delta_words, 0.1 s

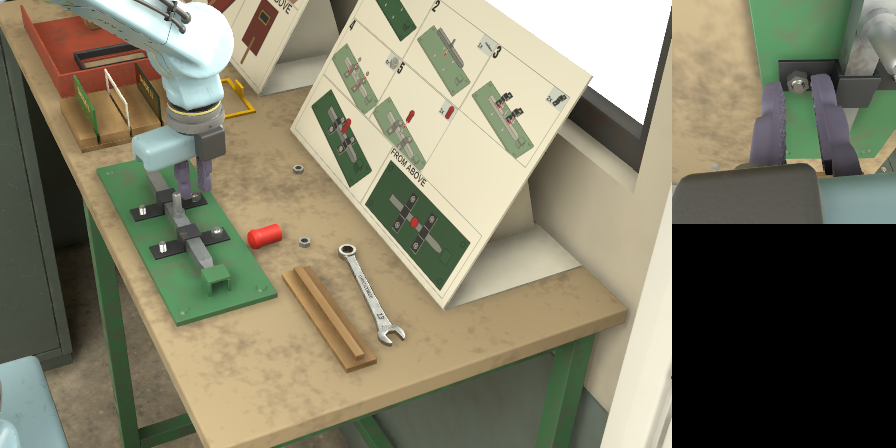R -154 713 1037, 1 100 1, -80 1 -60, 17. Camera 1667, 1 60 80, 100 -2 0

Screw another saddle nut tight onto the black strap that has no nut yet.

R left 4 down 1 away 3 ccw 28
